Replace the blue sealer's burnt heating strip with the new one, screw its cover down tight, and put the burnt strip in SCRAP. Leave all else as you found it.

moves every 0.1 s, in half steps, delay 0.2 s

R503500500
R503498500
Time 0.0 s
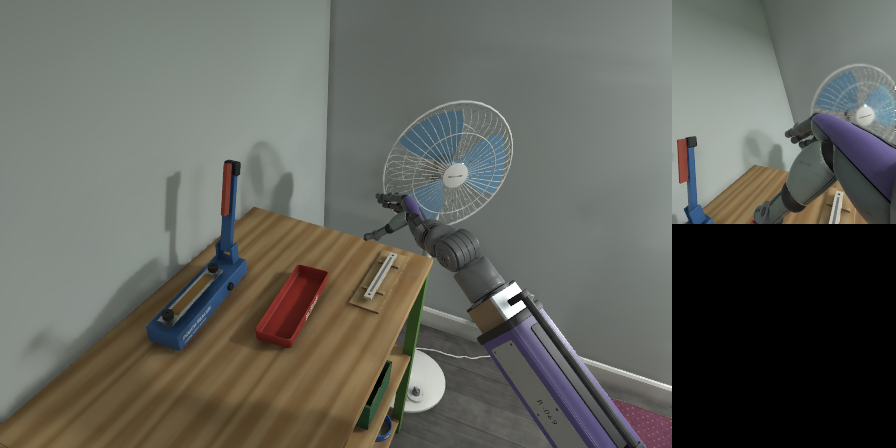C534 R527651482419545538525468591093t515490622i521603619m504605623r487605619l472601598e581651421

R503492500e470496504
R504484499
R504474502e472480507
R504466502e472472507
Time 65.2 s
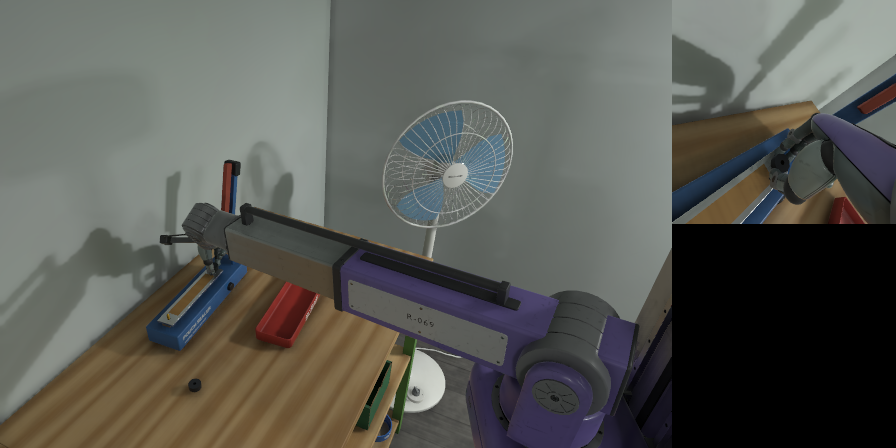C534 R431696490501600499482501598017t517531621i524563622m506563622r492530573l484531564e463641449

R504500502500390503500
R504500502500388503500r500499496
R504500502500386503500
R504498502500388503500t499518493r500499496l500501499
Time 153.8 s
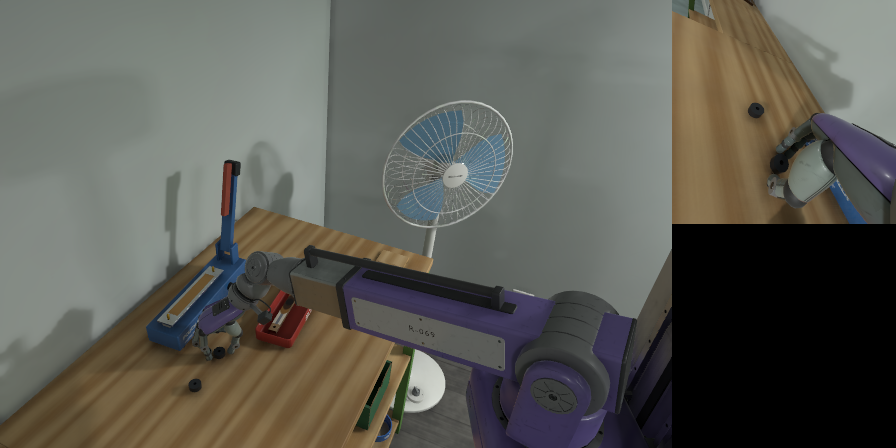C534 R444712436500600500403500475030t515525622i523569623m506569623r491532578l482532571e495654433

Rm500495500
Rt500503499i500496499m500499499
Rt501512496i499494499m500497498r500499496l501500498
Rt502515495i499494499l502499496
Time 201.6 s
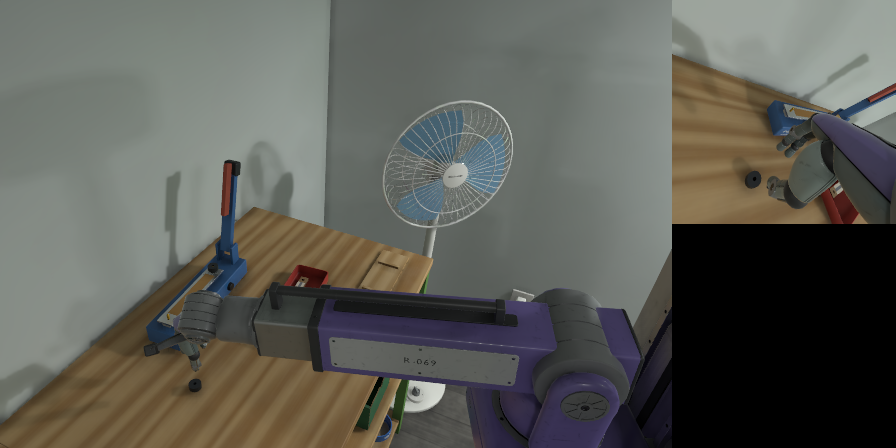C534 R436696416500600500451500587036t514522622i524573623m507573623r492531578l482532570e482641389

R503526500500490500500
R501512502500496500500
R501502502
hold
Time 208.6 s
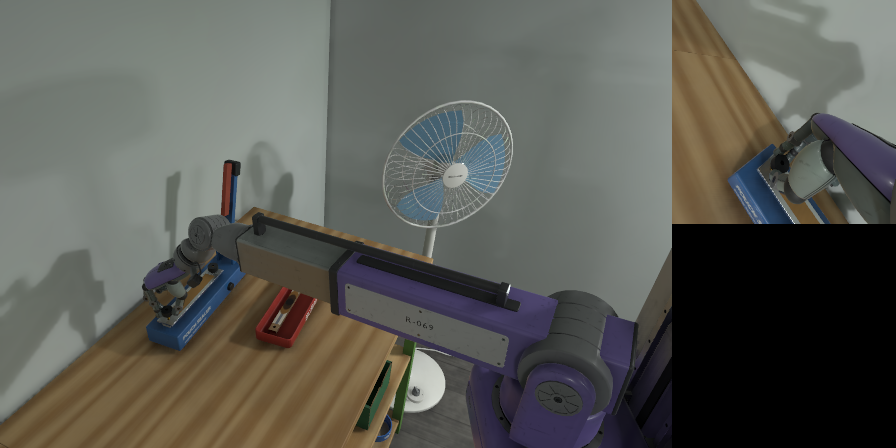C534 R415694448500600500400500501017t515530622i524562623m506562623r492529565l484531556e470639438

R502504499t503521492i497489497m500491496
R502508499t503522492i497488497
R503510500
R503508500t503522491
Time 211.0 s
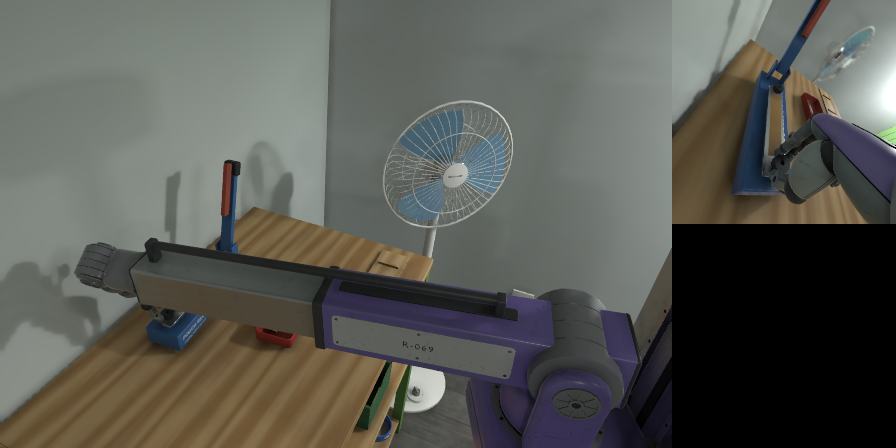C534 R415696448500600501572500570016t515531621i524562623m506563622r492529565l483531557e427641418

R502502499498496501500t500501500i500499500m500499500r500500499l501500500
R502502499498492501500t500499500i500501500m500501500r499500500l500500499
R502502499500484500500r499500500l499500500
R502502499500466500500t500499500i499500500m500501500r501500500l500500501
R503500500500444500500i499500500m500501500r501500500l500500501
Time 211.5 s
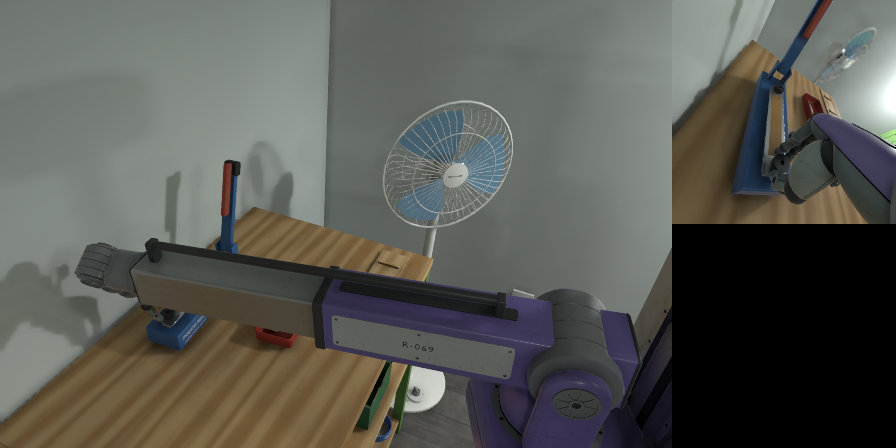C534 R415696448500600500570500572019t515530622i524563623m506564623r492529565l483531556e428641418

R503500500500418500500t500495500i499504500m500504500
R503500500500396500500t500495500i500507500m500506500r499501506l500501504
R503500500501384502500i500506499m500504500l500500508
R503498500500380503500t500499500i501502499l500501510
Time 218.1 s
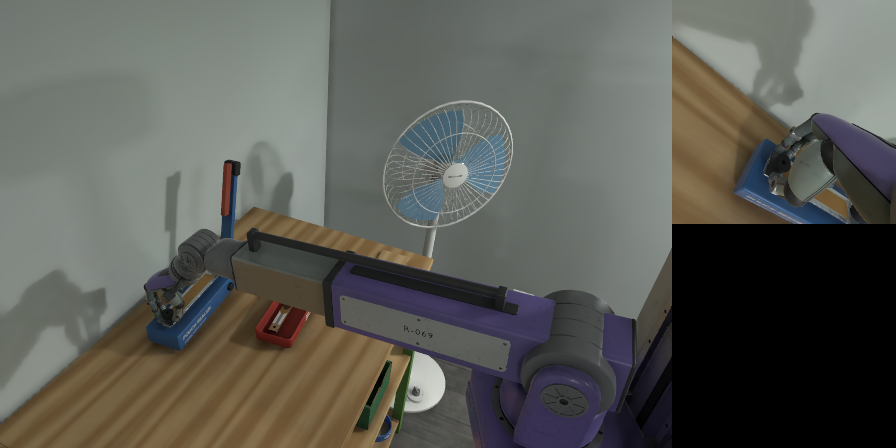C534 R416696448502600500406501534028t515526622i524569623m506569622r492530574l482531565e469641430

R501498502497382503500
R500498500496380501500
R500498500497384500500
R501498502497392500500
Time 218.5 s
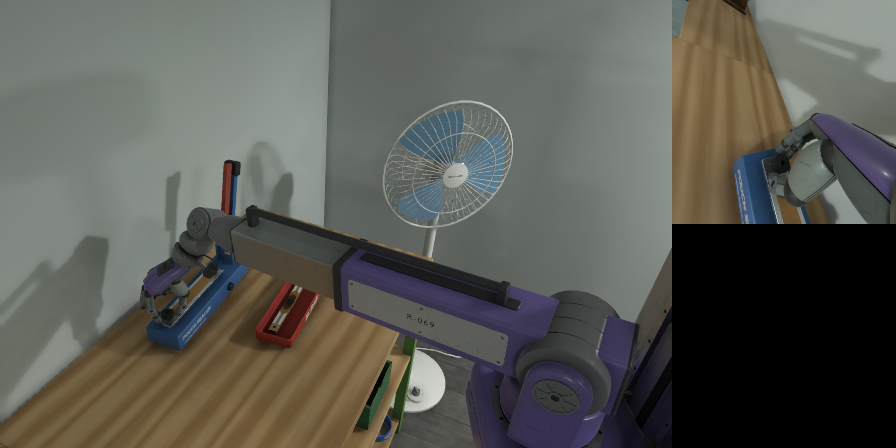C534 R416696448500600502411501454028t515526622i524569623m506569622r492531578l482532570e464641450

R501498502496428498500
R501500502497468497500
R503500500499494498500
hold
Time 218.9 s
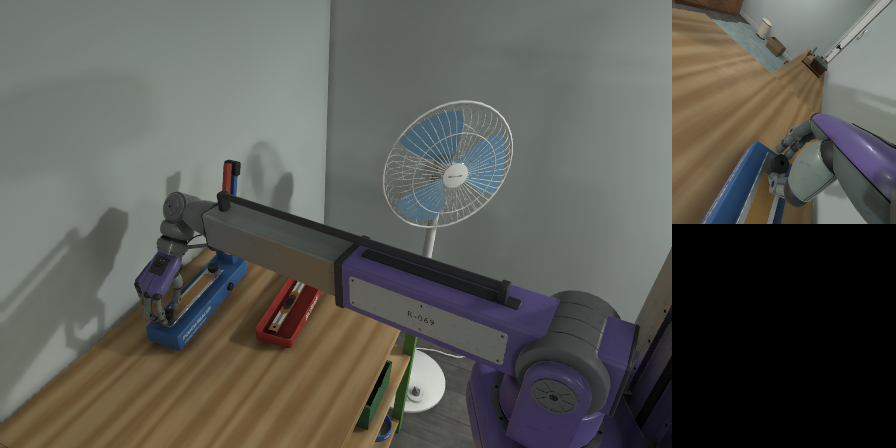C534 R415696448499600501462500407028t515526622i524569623m506569622r492531578l482533570e449641461

hold
Rt500502500i500499500m500498500
R502500499500502500500t500504500i500496500m500496500
R502500499500504500500i500493500
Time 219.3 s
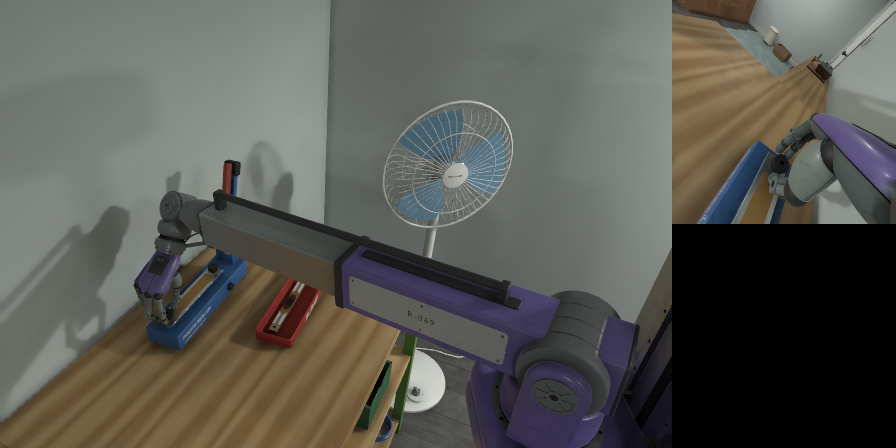C534 R416696448500600500465500406028t515526622i524569623m506569622r492531578l482533570e448641461

R502500499500508500500t500504500i500497500m500496500
R503500500500530500500t500499500i500497500m500496500
R503502500500558500500t500501499i500501500m500501500
R503502500500588500500t501509497i499497499m500498499r500500498l501499499
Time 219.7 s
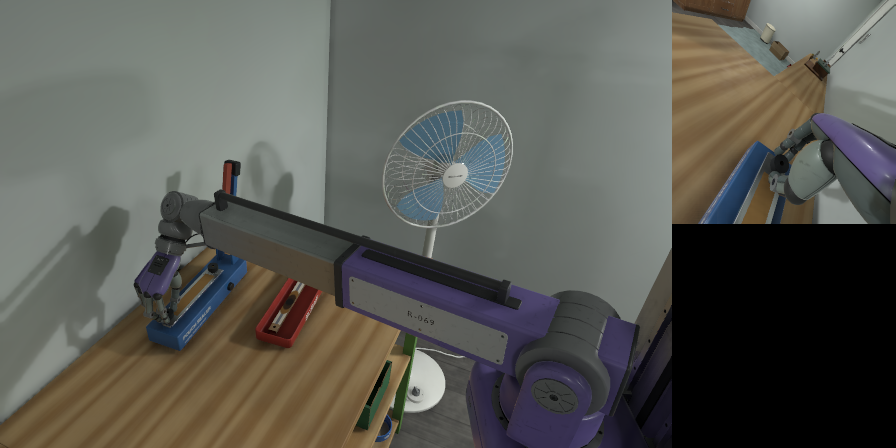C534 R415696448500600500460500408021t515528622i524564623m506564622r492531578l482533570e448641461

R503500500500606500500t502518494i498493498m499493497r500499496l501499496
R503498500501616502500t503521492i498490497m499490496
R502498499501620502500t503519493i498490498r500499496l502499496
R502498499503620503500i499489497r500499496l502500496
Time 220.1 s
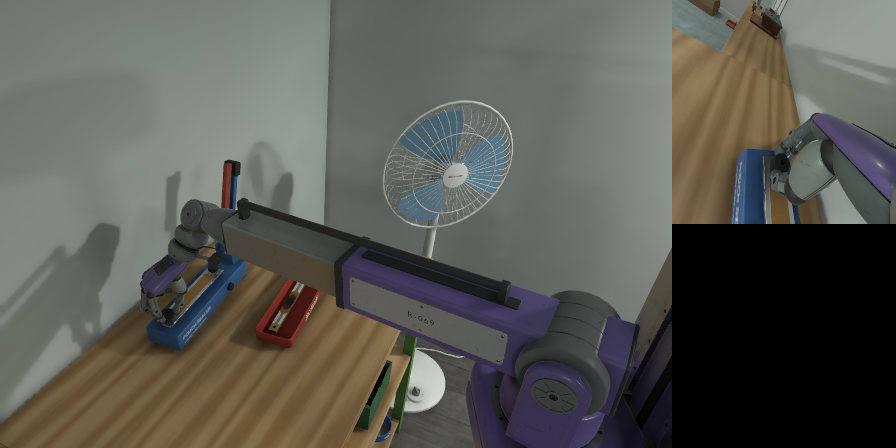C534 R416696448502600499414501449018t514531621i524564622m506564622r492531576l482532568e460641454

R502498499503620503500r500499496l501500496
R502498499503618503500r500499496l501499496
R502498499503614500500r500499496l500499496
R502498499503616500500r500499496l500499496
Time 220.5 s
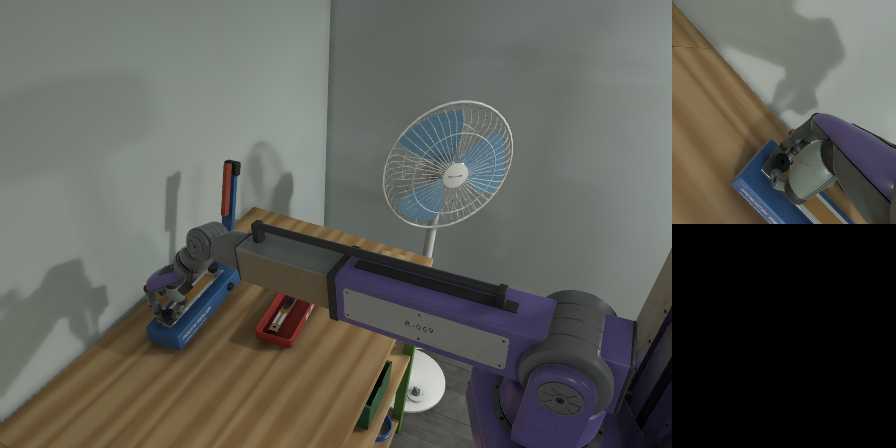C534 R416696448501600499404501529016t514532621i525563622m506563622r492529572l484531563e470641435

R500498500503618500500r500499496
R500498500503618500500r500499496l500501498
R500498500503618497500
R500498500503620497500i497489497r500500497
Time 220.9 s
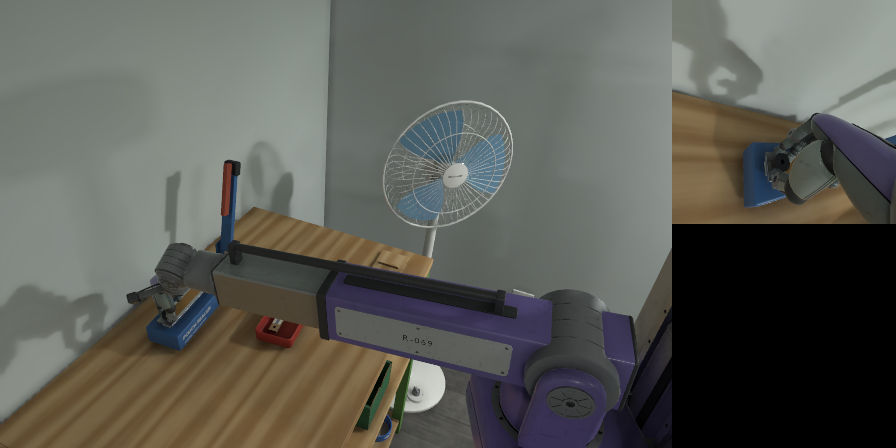C534 R416696448500600498455501589016t514532621i525563622m505563622r492528568l483530558e462641418

R501498502502620499500
R501498502502618499500
R501498502500610497500
R501498502500574497500
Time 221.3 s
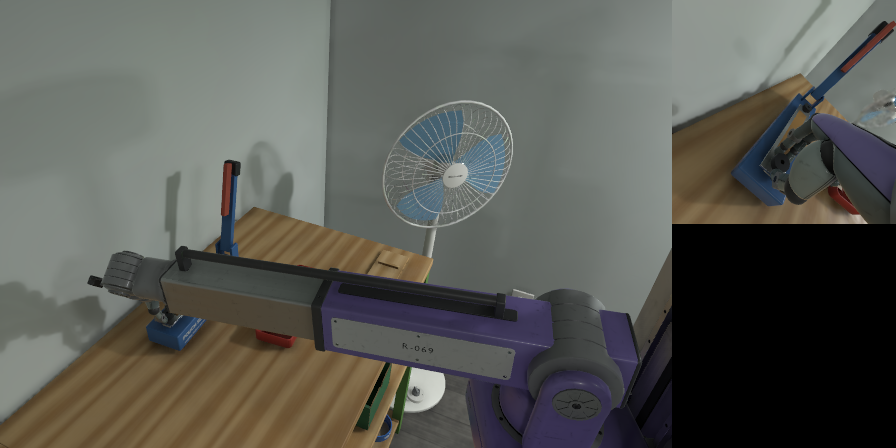C534 R415696448499600500536501593016t515532621i524563622m505563622r492528565l483531557e441641413

hold
R503498500
R503498500499502498500t503512496i498492498m501495498r500501498
Rt502512496
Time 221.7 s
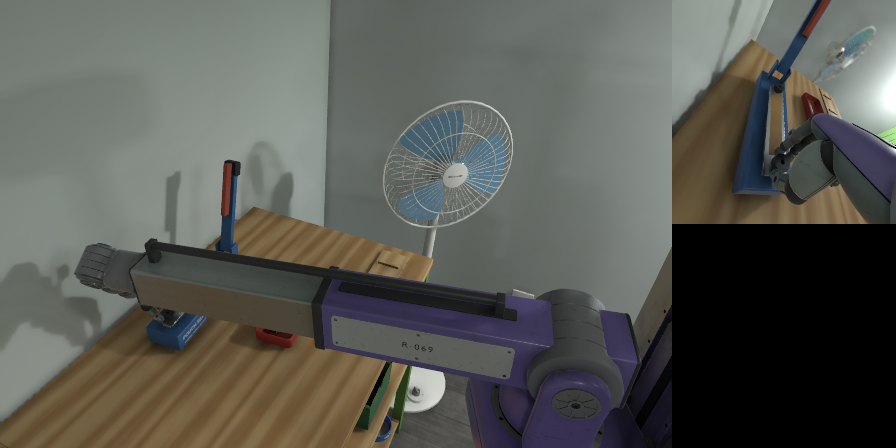C534 R415696448499600500571500570016t514532621i524563622m505563622r492528565l483531557e427641418

hold
Rt501507498i499496499m500497499r500500499
R503498500500498500500t500501500i500499500m499500500r500499500
R503498500500494500500t500500499i500501500
R503500500500490500500t500500499m500501500
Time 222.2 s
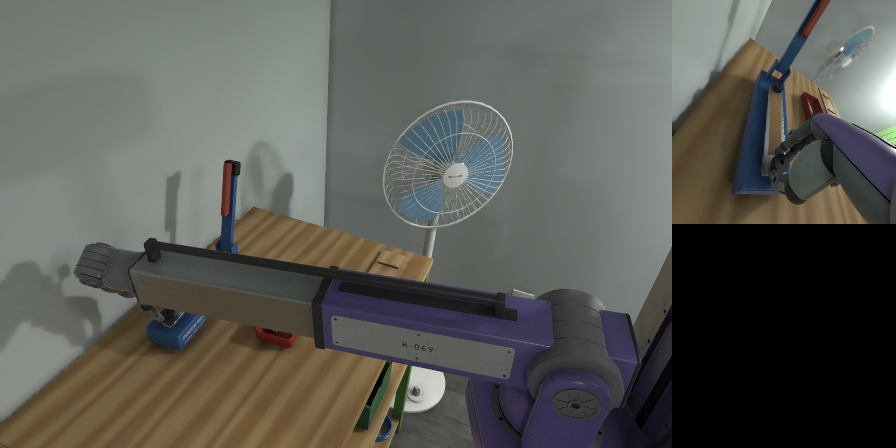C534 R415696448500600500572500570018t515531621i524564623m506563622r492529565l483531557e427641418

R503500500500478500500t500500499i500501500m500501500
R503500500500460500500t500499500i500501500m500502500
R502500499500434500500t500498500i500502500m500503500
R502500499501406502500
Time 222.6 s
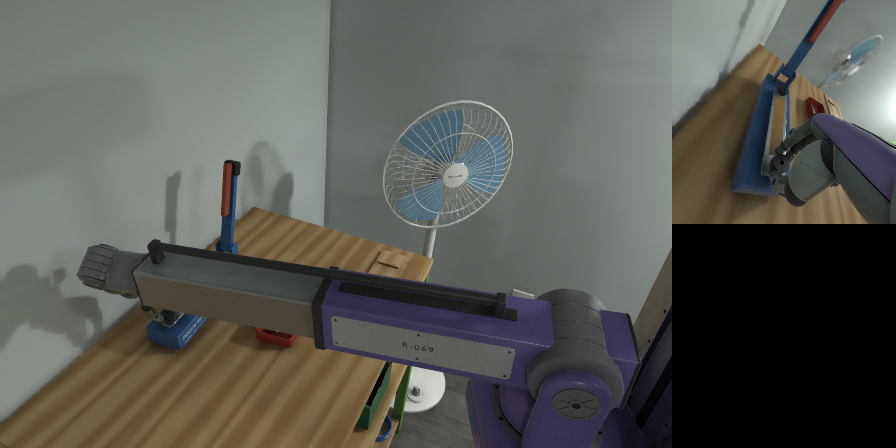C534 R416696448500600500563500578021t515529621i524565623m505565622r492528565l483531557e429641417

R503500500500388503500i500501500m500501500
R503500500500384503500t500499500i500501500m500501500r499501504l500500502
R503500500501382502500t500499501i500501500m501501500r499501505l499500509
R503500500501380502500i500502500m501502500r500500506l499500506
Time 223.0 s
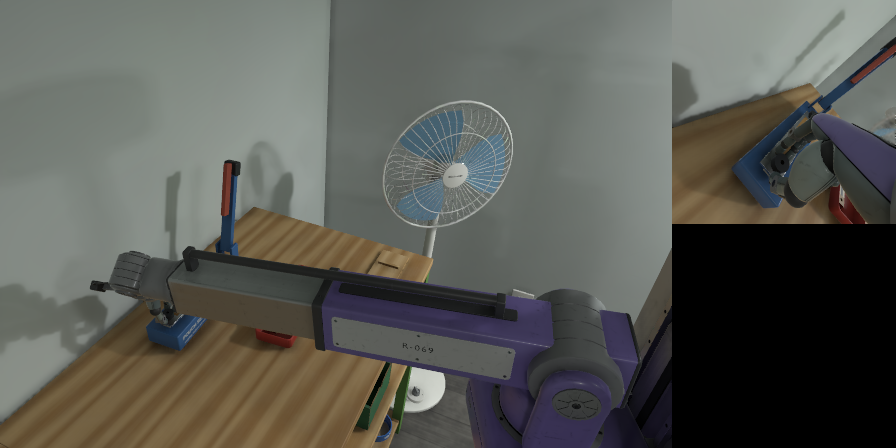C534 R415696448501600499502501600025t515527621i524567623m505567622r492528565l483531557e444641413

R503500500500382503500m501502501r500502506l500501509
R501498502498384504500r500502505l500501506
R503498503498386504500r499502505l500501506
R503498503498386504500
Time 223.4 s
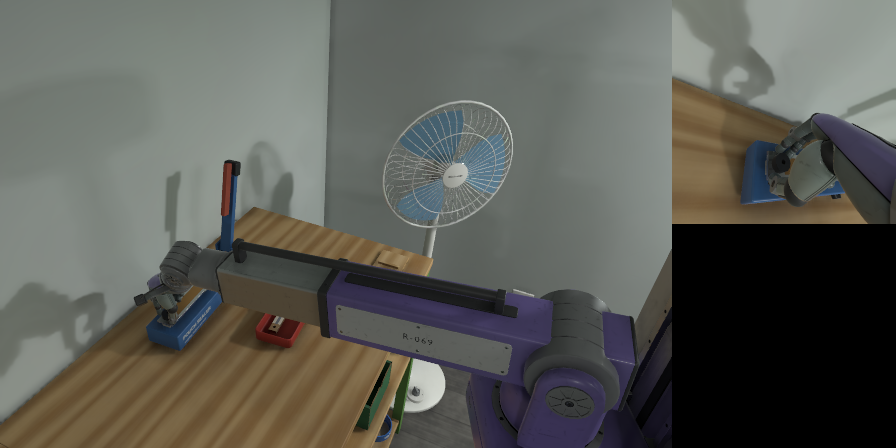C534 R416696448502600500428501569028t515526622i524569623m507569623r492529573l482531566e463641420

R501498502498382504500r500501502
R500498503497382503500l500501502
R500498503497380503500
R501498502497380503500
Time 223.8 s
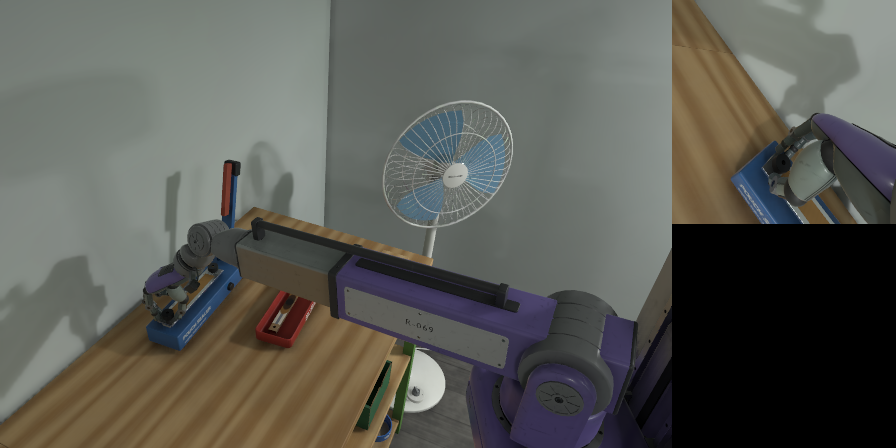C534 R416696448501600501400501496028t515526622i524569623m507570623r491531578l482532570e469641437

R501498502497382500500t500499500
R501498502497384500500
R501498502497404500500
R500500500497446500500
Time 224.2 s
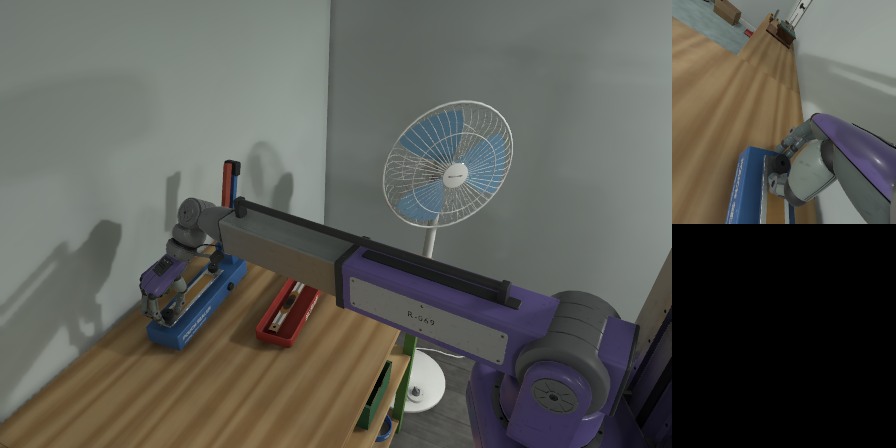C534 R416696448500600501436501424029t515526622i524569623m507570623r492531578l482533571e459641455

hold
hold
R503500500t501501500i500501500m500498500
Rt501505500i500497500m500495500
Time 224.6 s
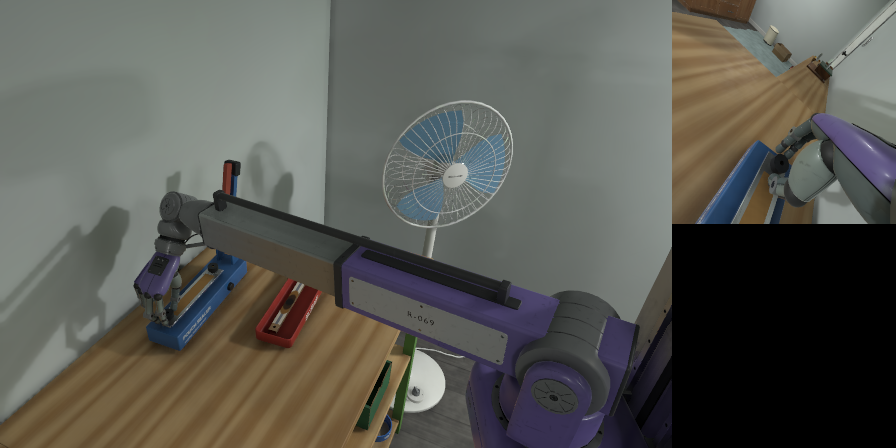C534 R415696448500600500465500406029t514525622i524569623m507570623r492531578l482533571e448641461

R503500500500504500500m500494500
R503500500500510500500t500505500m500494500
R502500499500532500500t500499500i500497500
R502500499500558500500m500499500
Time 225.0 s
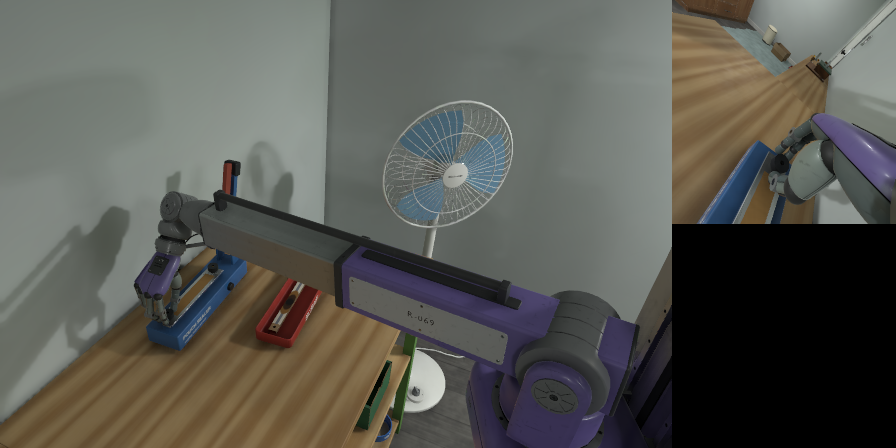C534 R415696448500600500463500407023t515528622i524567623m507565623r492531578l482533571e448641461

R503500500500586500500i500497500
R503500500500606500500t500501500m500498499
R503500500501616502500t501510497i499498499m499493497r500499498l501500499
R503500500501618502500t502518494i498494498m499489495r500499496l501499496
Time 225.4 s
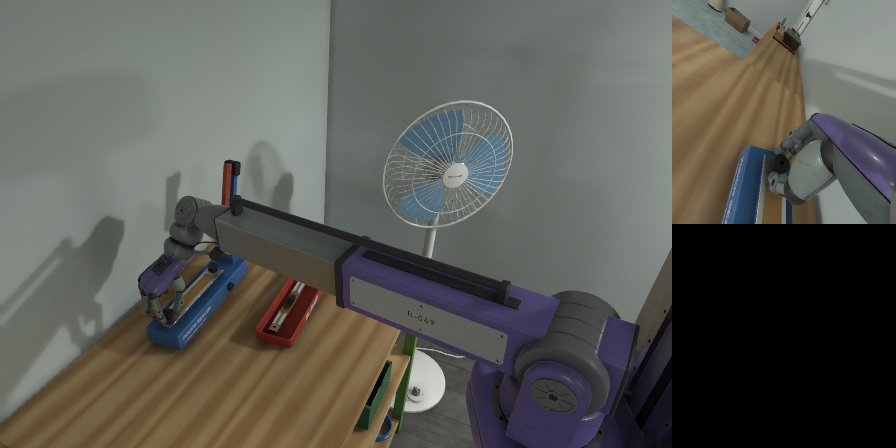C534 R415696448501600500426501433022t515527622i524564623m507565624r492531578l482533571e456641457

R503500500501618502500t503523491i498491497m499487494l502499496
R503498497503620503500t503521492i499490497m499487495r500499496l502499496
R503498497504618502500t502520493r500499496l502500496
R500498497503614500500t502519493r500499496l501499496
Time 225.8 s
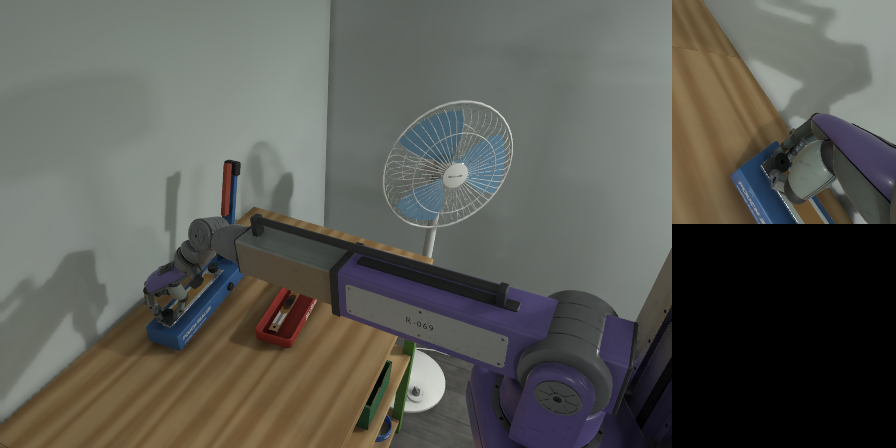C534 R416696448502600499400502509017t515531621i523564622m506562622r492531575l483532567e469641440

R500498497503614500500r500499496l501499496
R500498497503618500500r500499496l500499496
R500498500503618500500
R500498500503618500500r500499496l500500497
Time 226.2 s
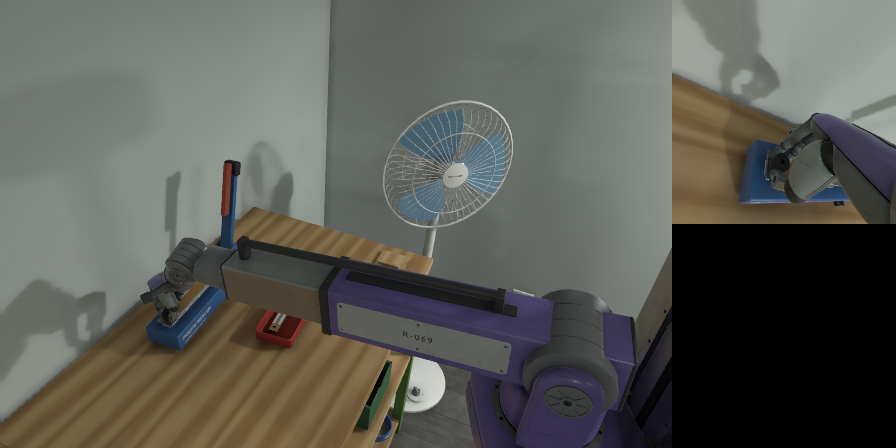C534 R416696448500600498438501578017t515531621i524564622m505562623r492529571l484530562e465641422

R500498500502620499500r500499496
R500498500502620499500
R500498500500618497500r500500497l500501499
R500498500500610497500
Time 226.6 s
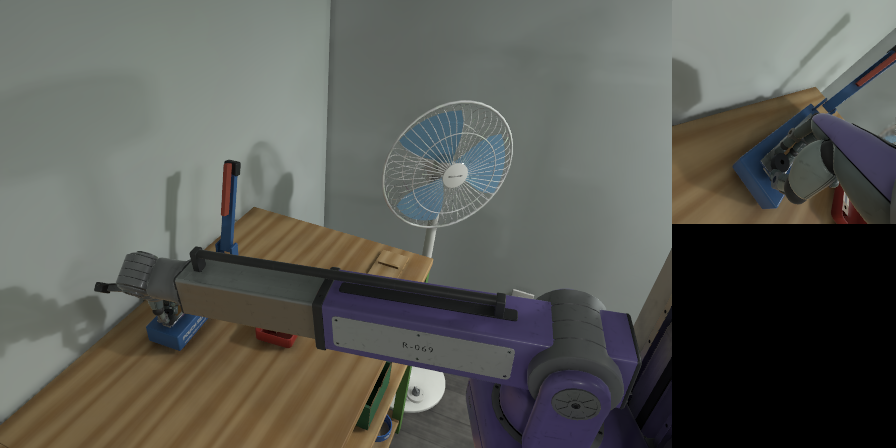C534 R416696448499600499516501599017t515531621i524564622m505562623r492528567l483530558e447641413

R500498500500572497500
R501498502500532497500r500501497
hold
hold
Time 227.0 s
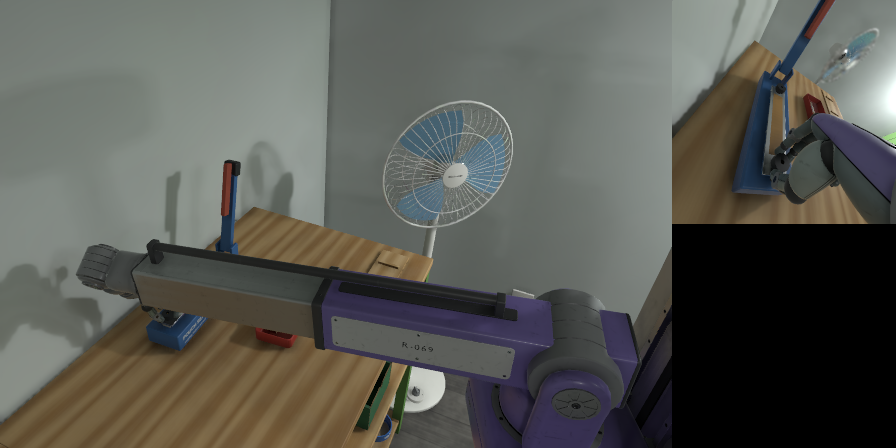C534 R415696448499600500571500571017t515531621i524564622m505562623r492528565l483531557e428641418

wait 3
R501496502
hold
hold
Rt501516494i498492498m500490496
R503496503500498500500t500506498i499497499m500496498r500500499
R503496503500492500500t500499500i500501500m500501500r499500500
R501498502500484500500r499500500
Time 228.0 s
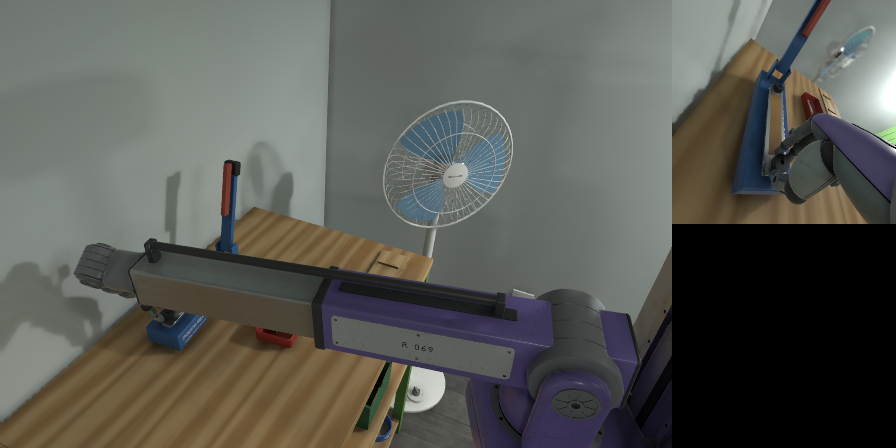C534 R415696448500600500571500570017t514531621i524564622m505562623r492529564l483531557e427641418

R503498500500466500500i501501500m500501500r500500499
R503500500500444500500t500500499i500501500m500501500r500500499
R503500500500418500500t500498499i500503500m500503499
R502502499501396502500m500503500
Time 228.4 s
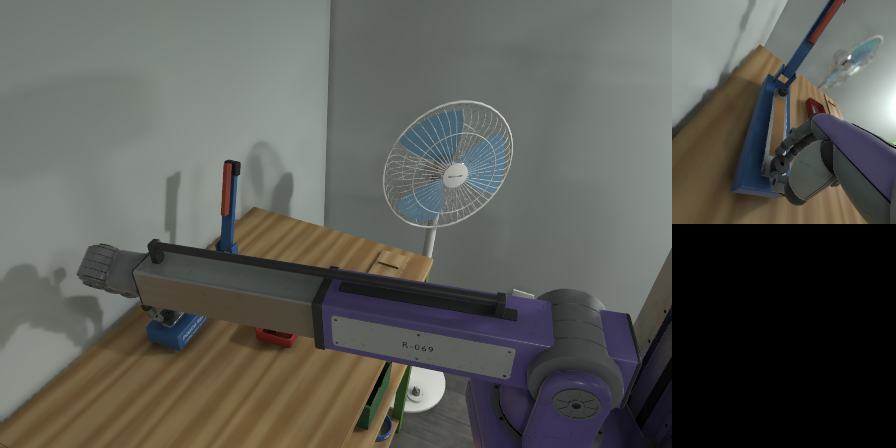C534 R415696448500600500562500578021t514528622i524565622m505564623r492529564l483531557e430641417

R502502499500384503500t500498500i500501500
R504500499500382503500t500499500i500499500
R503500500500382503500i500500501m500503500r500500503l500499504
R503500500500382503500t501500501i500501501r500501506l500500504
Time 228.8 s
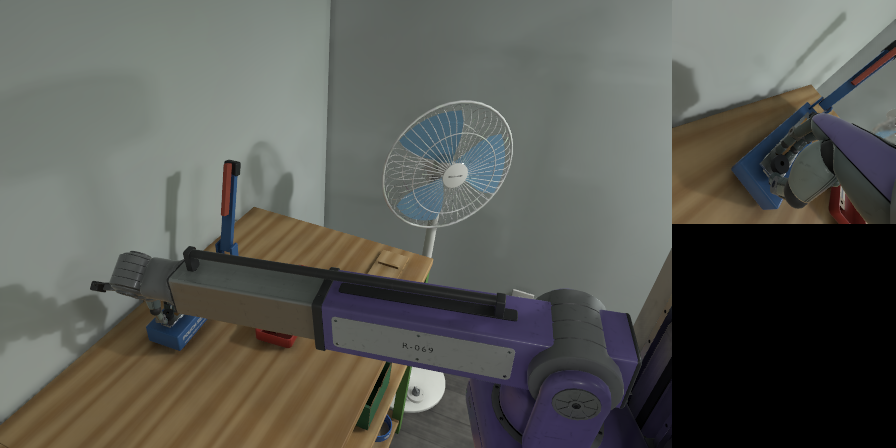C534 R415696448501600500500500600026t514526621i524567622m505567623r492529564l483531557e447641413

R503500500500384503500i500502501m501502500l500501507
R504498502500384503500i500502500l500500505
R503498503500384503500r499500503l500501508
R503498503498382504500r499501503
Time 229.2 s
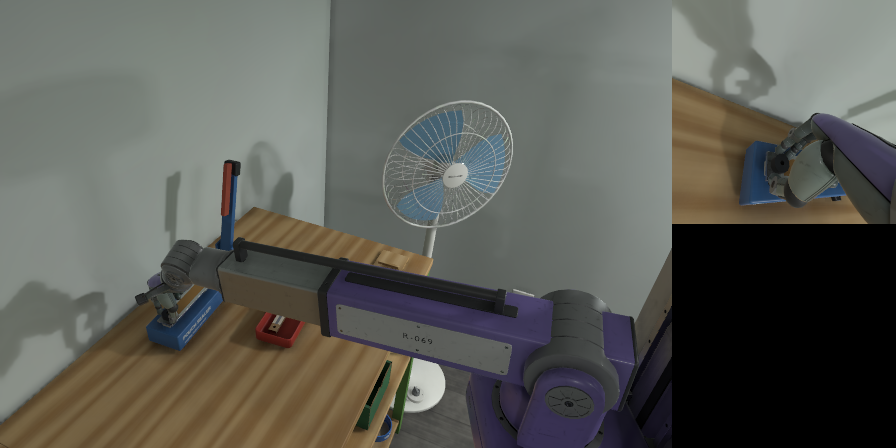C534 R415696448502600500427501568028t515526622i524568623m506569623r492530569l483531561e465641422

R501500502497382503500r499501503l500501506
R500498500497380503500r500501503
R498498501496380501500r500501503
R501498502496380501500
